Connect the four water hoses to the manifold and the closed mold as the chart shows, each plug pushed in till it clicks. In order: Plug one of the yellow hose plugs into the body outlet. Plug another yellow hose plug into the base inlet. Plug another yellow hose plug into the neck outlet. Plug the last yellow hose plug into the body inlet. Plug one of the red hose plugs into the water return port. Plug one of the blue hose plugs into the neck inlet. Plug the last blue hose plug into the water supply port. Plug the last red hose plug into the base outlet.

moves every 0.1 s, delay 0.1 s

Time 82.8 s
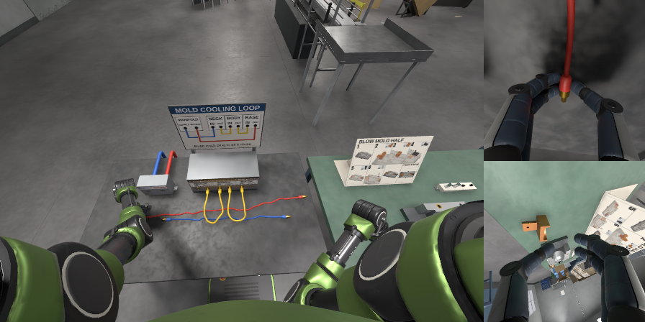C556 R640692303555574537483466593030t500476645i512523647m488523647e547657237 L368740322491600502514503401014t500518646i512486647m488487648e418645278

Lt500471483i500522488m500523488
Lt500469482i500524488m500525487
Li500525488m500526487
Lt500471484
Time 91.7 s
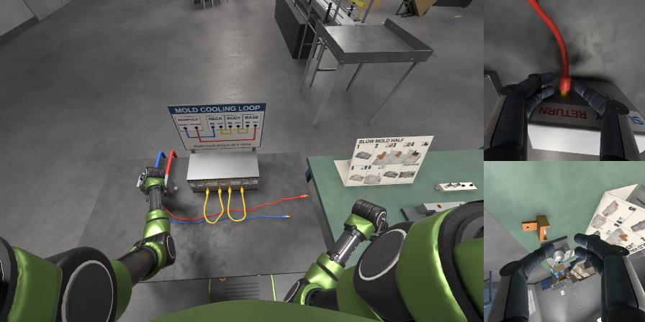C556 R640692303555574537483466593030t500476645i512523647m488523647e547657237 L390727351504599510400504494030t500524645i512477646m488477647e437653268

L547477482512505505500
L560484483514509505500
L569493484512514504500
L572498486510518503500
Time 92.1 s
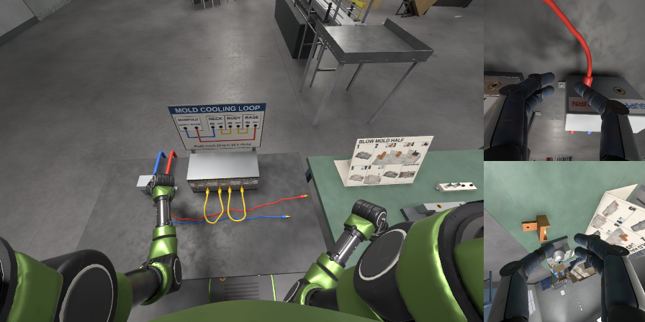C556 R640692303555574537483466593030t500476645i512523647m488523647e547657237 L405720347499597522400499500030t500524645i512477646m488477647e444657254

L572501487507521502500
L572502488504522501500
L572502488502523501500
L572502488501523500500
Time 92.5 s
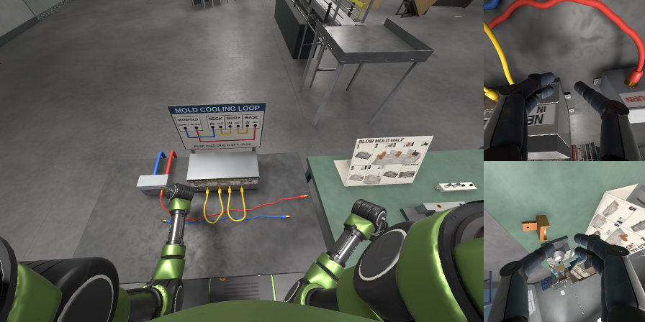C556 R640693304555574537483467593030t500476645i512523647m488523647e547657237 L428720344502596529403495522030t500524645i512477646m488477647e447658239

L572501488501524500500
L572502488500524500500
L572501488500524500500
L572502488500523499500
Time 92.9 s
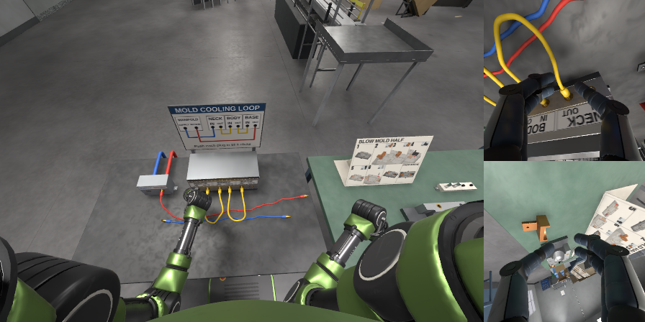C556 R640693304555574537483466593030t500476645i512523647m488523647e547657237 L451721340508596528412494546030t500524645i512477646m488477647e446658233

L572502488500523499500
L573502488500523499500
L573502488500524500500
L573502488500524500500
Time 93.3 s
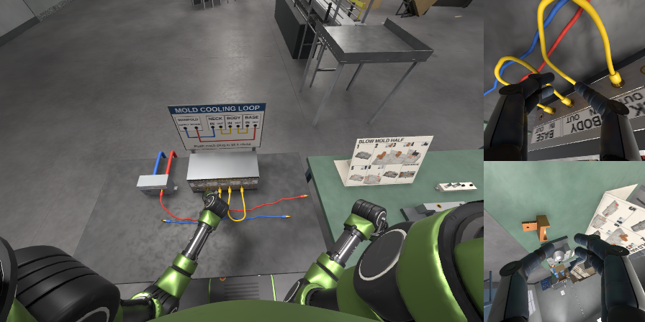C556 R640693304555574537483466593030t500476645i512523647m488523647e547657237 L475721337515596526426493567030t500524645i512477646m488477647e444658233

L573502488500524500500
L573502488500523500500
L573502488501523500500
L572502488501523500500
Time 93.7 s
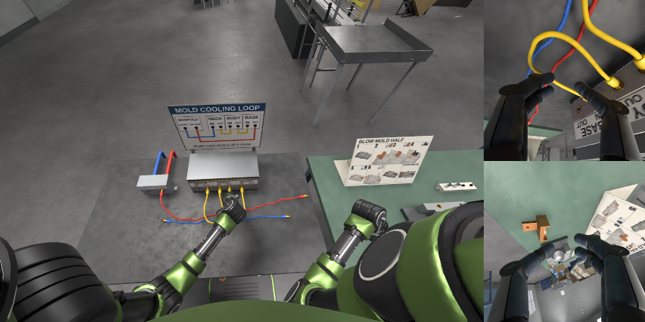C556 R640693304555575537483466593030t500476645i512523647m488523647e547657237 L498722334519596521446492584030t500524645i512477646m488477647e445658238

L572501488501523500500
L573501489500523501500
L573501489499523502500
L573501489497523504500
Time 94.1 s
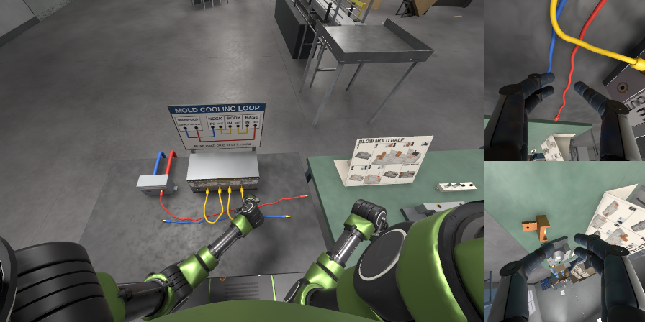C556 R640693304555575537483466593030t500476645i512523647m488523647e547657237 L525723330523596516472491596030t500524645i512477646m488477647e454657247

L573501489495520506500
L572502489493517508500
L567506490491512509500
L559511490491508510500
